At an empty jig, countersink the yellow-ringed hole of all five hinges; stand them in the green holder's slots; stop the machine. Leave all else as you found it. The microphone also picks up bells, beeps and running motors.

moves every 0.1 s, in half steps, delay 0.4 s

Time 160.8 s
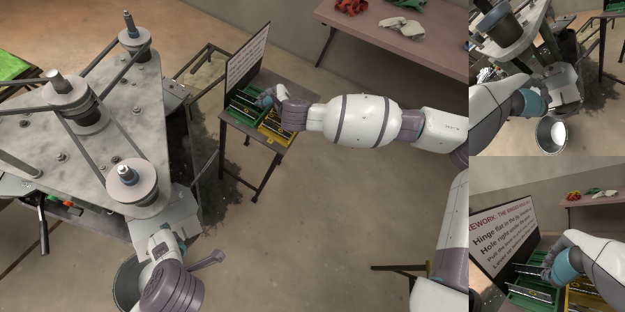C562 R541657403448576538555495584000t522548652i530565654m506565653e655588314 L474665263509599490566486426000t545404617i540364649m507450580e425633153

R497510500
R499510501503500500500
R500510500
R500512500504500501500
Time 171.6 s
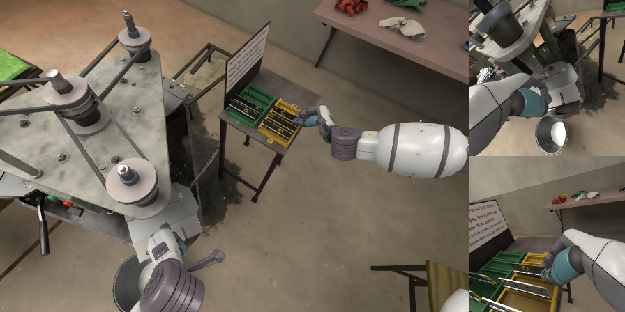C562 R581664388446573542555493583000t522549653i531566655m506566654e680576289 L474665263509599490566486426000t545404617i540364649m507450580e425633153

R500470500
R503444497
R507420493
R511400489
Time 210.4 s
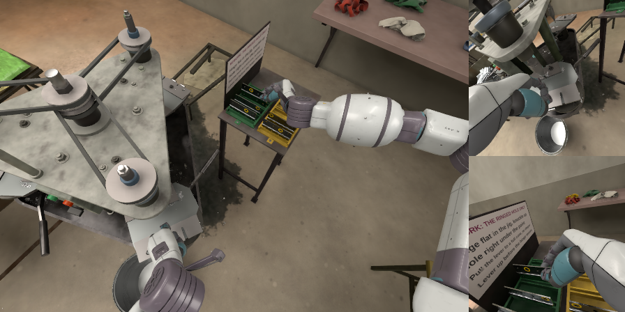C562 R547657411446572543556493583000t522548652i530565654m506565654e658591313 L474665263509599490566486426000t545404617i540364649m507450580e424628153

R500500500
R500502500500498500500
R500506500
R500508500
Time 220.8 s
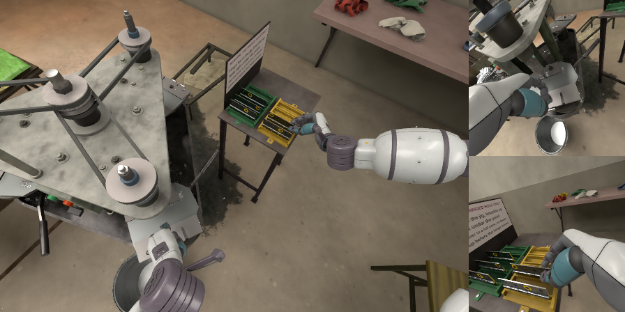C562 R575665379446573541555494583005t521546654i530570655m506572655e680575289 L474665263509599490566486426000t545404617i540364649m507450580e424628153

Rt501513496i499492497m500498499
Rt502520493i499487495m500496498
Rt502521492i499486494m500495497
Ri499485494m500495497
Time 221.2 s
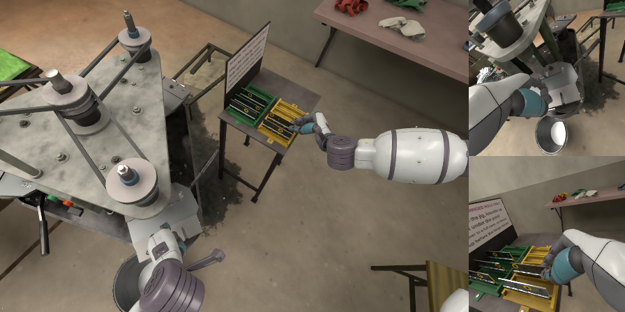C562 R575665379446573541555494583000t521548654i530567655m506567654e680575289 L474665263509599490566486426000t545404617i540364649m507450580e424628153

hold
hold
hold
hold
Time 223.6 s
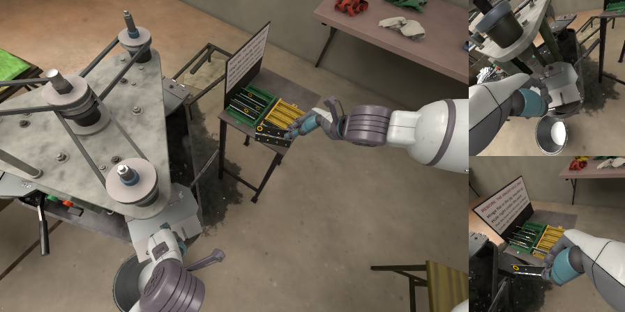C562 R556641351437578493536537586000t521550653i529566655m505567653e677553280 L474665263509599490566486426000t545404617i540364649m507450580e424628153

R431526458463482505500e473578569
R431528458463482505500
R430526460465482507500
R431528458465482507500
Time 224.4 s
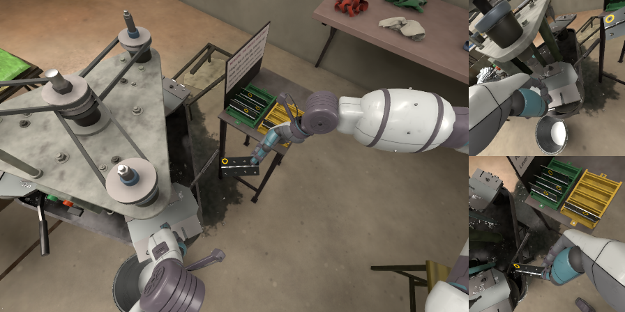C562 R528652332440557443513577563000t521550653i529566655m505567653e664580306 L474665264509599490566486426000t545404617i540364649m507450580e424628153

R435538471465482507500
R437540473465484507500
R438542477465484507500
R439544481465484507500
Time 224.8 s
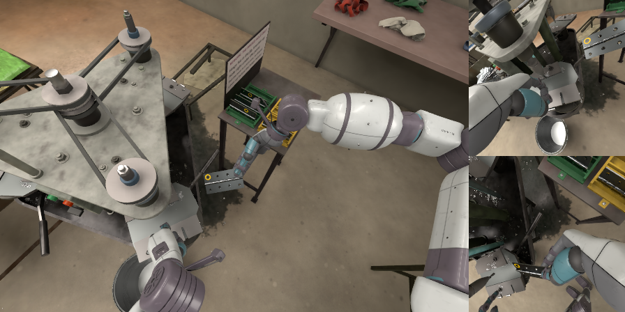C562 R514658324447538425505590543000t521550653i529566655m505567653e652601317 L474665263509599490566486426000t545404617i540364649m507450580e424628153

R439548484465482507500
R442548487466484505500
R449542488469486505500
R458534488473488504500e432564502
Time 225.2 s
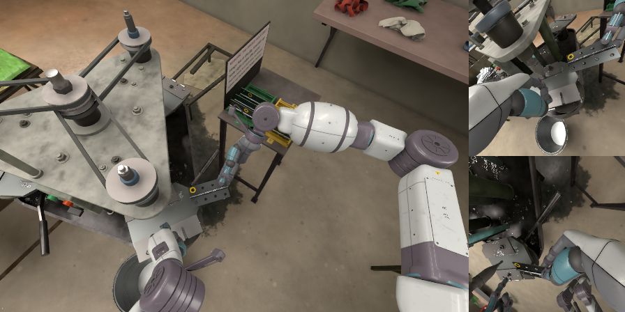C562 R502666318455516412497598519000t521550653i529566655m505567653e637623324 L474665263509599490566486426000t545404617i540364649m507450580e424628153

R469524491482490504500
R480516494489494503500
R492508497
hold
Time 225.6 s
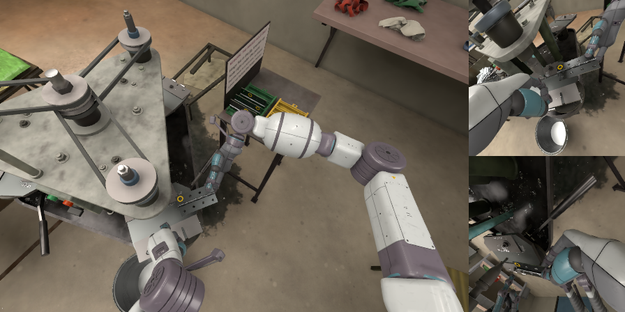C562 R492674315465494407493600496000t521550653i529566655m505567653e621640325 L474665264509599490566486426000t545404617i540364649m507450580e424628153

R500500500
hold
hold
hold
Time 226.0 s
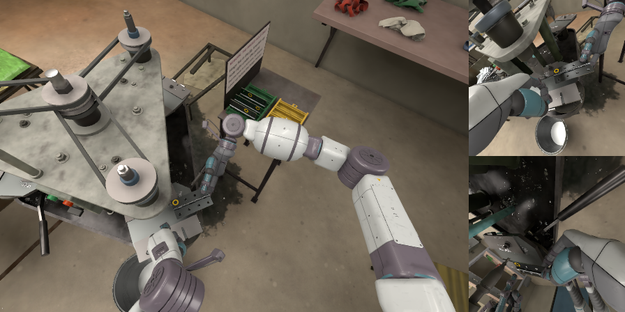C562 R489676314467489406492599491000t521550653i529566655m505567653e616644325 L474665264509599490566486426000t545404617i540364649m507450580e424628153

hold
hold
Ri500485494m501496499
hold
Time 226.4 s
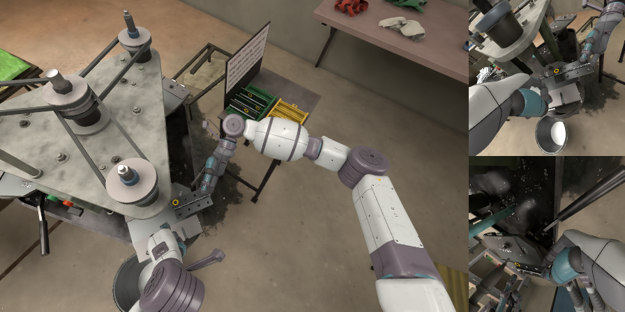C562 R489676314467489406492599491000t521550653i529566655m505567653e616644325 L474665263509599490566486426000t545404617i540364649m507450580e424628153

hold
hold
hold
hold
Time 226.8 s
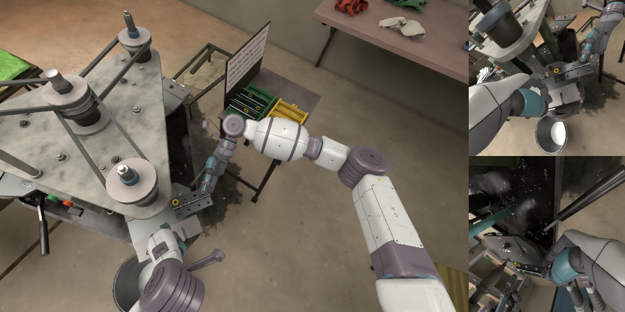C562 R489676314467489406492599491000t521550653i531566655m506568654e616644325 L474665263509599490566486426000t545404617i540364649m507450580e424628153

hold
hold
hold
hold
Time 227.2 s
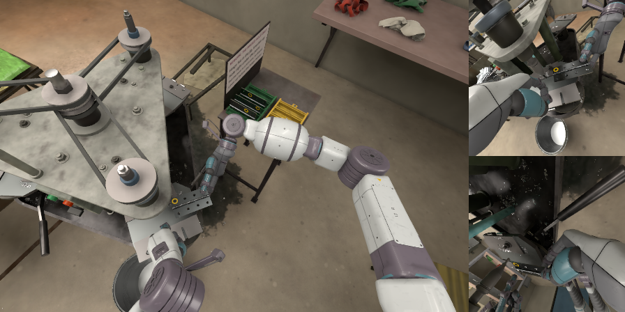C562 R489676314467489406492599491000t521550653i531566655m506568654e616644325 L474665263509599490566486426000t545404617i540364649m507450580e424628153

R500498500499500499500 L501500501
R497500500503496494500 L513504507503502503500
R494502500506492489500 L525510517507506504500
R492504500507490487500 L546518530511510509500e511510531
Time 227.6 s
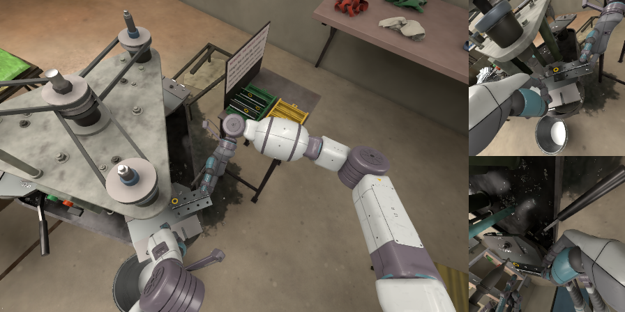C562 R489676314467489406492599491000t521550653i531566655m506568654e616644325 L474665263509599490566486426000t545404617i540364649m507450580e424628153

R492506500509490486500 L563522541517512511500e517512543
R494512500507492490500 L576526549520514514500e522518554
R496518499 L582528551521516513500e526524555
R499526499 L580532550520516514500e528526557
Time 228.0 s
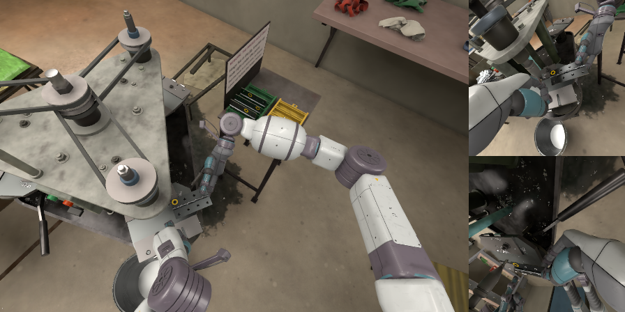C562 R489676314471494405499600494000t521550653i531566655m506568654e612644325 L478667267506600494564491424000t545404617i540364649m507450580e425630156

R499522501 L576528549520516514500e528522554
R500516500 L562524540517514511500
R499508499500498500500m500494498 L548518531514510509500
R499502499500496500500 L531512520510506504500
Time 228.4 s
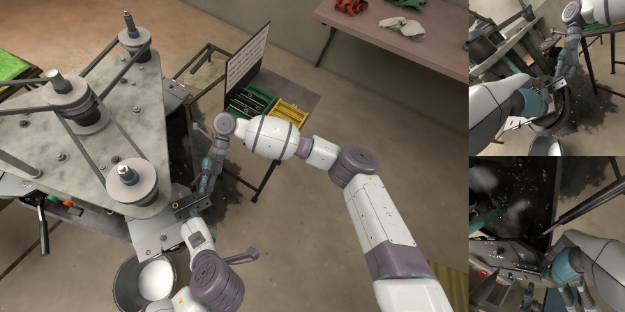C562 R488680314474499403504600497000t521550653i531566655m506568654e608645326 L494672278496600507556508417000t545404617i540364649m507450580e430633168

R499500499500494500500 L521508513506504503500
L508504506
R499500499
hold
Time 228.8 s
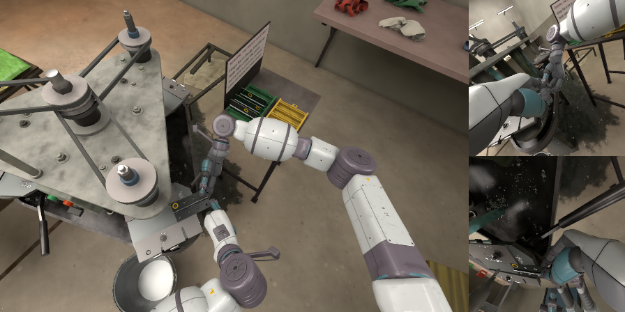C562 R488682314475498403504600497000t521550653i531566655m506568655e607647325 L504676285490598517548520415000t545404617i540364649m507450580e435637176

hold
hold
hold
hold
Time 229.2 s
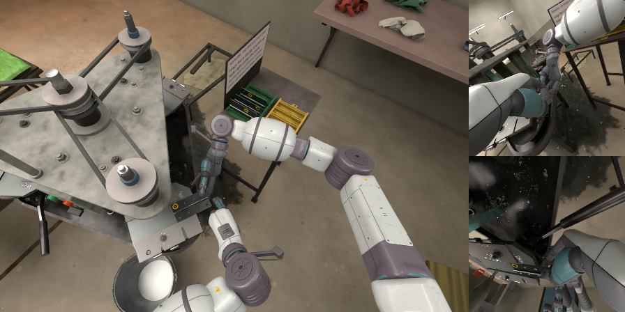C562 R488682314477498403504600497000t521549653i531566655m506567655e606647325 L505677286490598518548521414000t545404617i540364649m507450580e436638177

hold
hold
hold
Rt503519493m500494497
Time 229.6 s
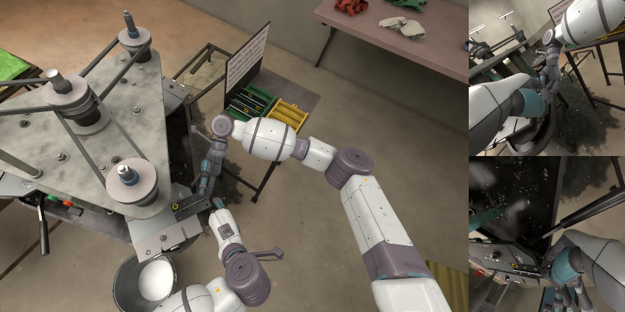C562 R488682314477498403504600497000t521549653i531566655m506567655e606647325 L505677286490598518548521414000t545404617i540364649m507450580e436638176

hold
hold
Rt502511497i499492497m501497499 L499504504
Rt500501500i500499500m501500500 L496508510
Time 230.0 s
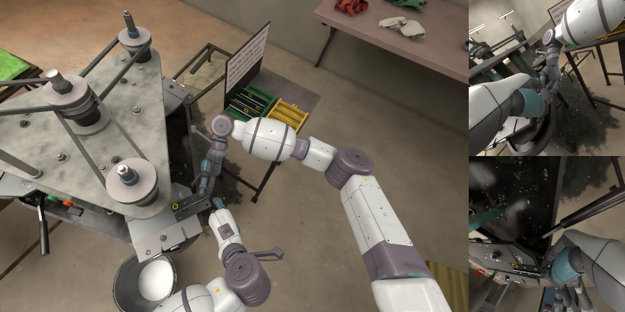C562 R488682314477498403504600497000t521549653i531566655m506567655e606647325 L505677286490598518548521414000t545404617i540364649m507450580e436638176

Rt500499500i500501500m500501500 L494510511
L493510513e500498500
Rt500500499i500501499m500501499 L494510511e500498500
Rt500499500m500501500 L494508511
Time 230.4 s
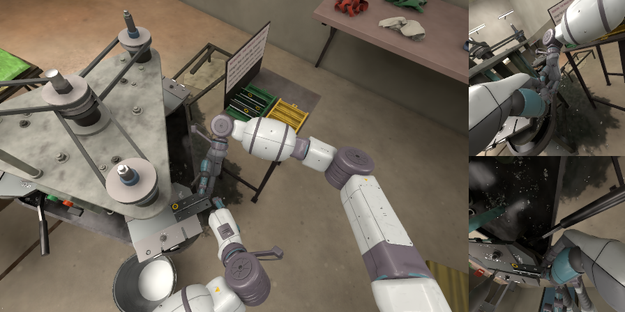C562 R488682314477498403504600497000t521548654i531567655m506568655e606647325 L504678287490598518548521414000t545404617i540364649m507450580e436638177

Rt500496500i500504500m500505500 L494510511
Rt500493500i499509500m500508500 L493510513
Rt500494500 L493510510
R501500504i499504500m500503500 L489508506
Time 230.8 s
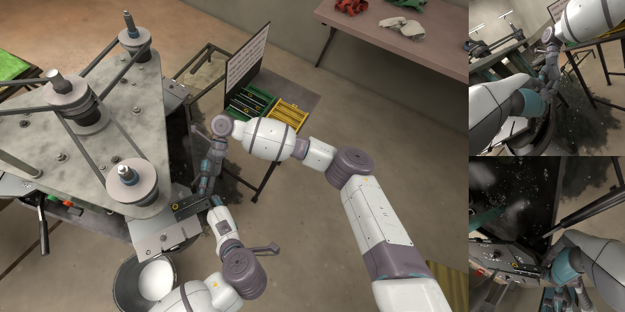C562 R488682314477498403504600497001t521547653i531568655m506569654e606647325 L503679289490598518548521414000t545404617i540364649m507450580e436638177

R507498521t500499500 L480506497
R514496540503500500500m500499500 L470504490
R514488554511502497500m500499500 L459500484e476490462
R510480555520504494500 L452500480
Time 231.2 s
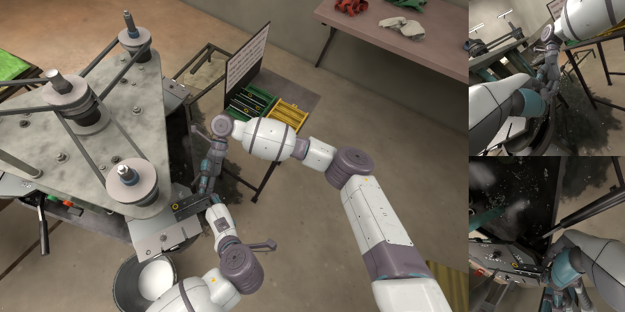C562 R488682314477498403504600497015t521541653i530576655m506577654e606647325 L502681291490598518548521414000t545404617i540364649m507450580e436639177

R501472541527508493500 L459498481
R493472524533508493500 L472500486
R489472514535510493500 L484500493
R486472514534510492500 L492500497
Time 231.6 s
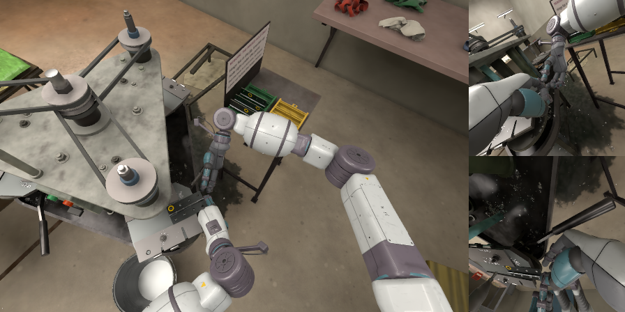C562 R490681324475505403506600504014t521541653i530576655m506576654e606644326 L494682288490598518547521414000t545404617i540364649m507450580e433638170

R489478511528508492500
R490482510523506495500
R494488506517504497500
R496490504511502497500
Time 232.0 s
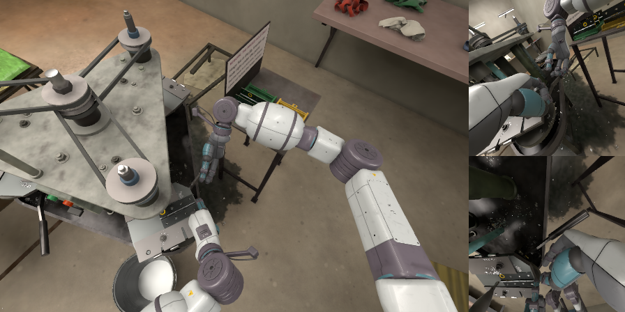C562 R488676328470529409512596526014t521541653i530575655m506576654e608638328 L490682286490598518547521414000t545404617i540364649m507450580e431638166

hold
hold
R500500500500502500500
hold
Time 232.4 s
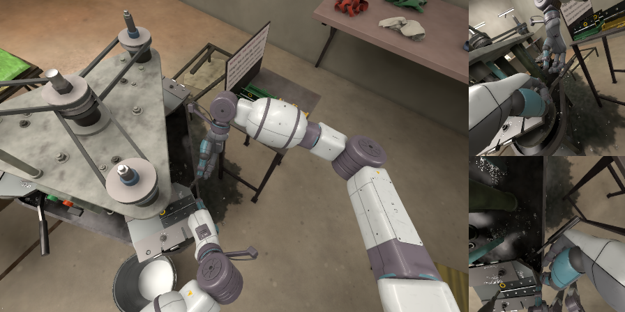C562 R487674330469541414515591538014t521541653i530575655m506576654e608635329 L490682286490598518548521414000t545404617i540364649m507450580e431638166

hold
hold
hold
hold
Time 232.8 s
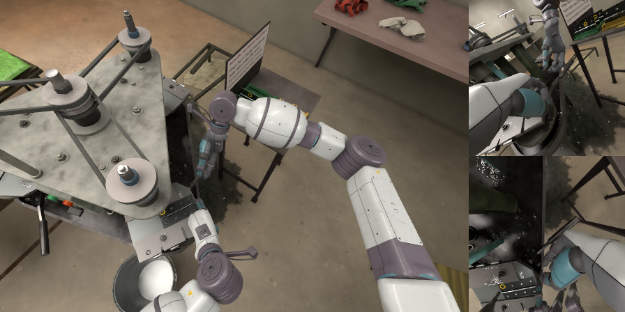C562 R486673330468542415516591539014t521541653i530575655m506576654e608635329 L490682287490598518548521414000t545404617i540364649m507450580e431638166

hold
hold
hold
hold
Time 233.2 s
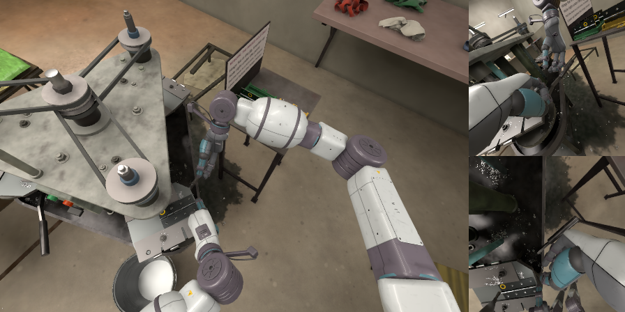C562 R486673330468542415516591539014t521541653i530575655m506576654e608635329 L490682286490598518548521415000t545404617i540364649m507450580e431638166

hold
hold
hold
Rt500503500i500497500m500497500 L504500501
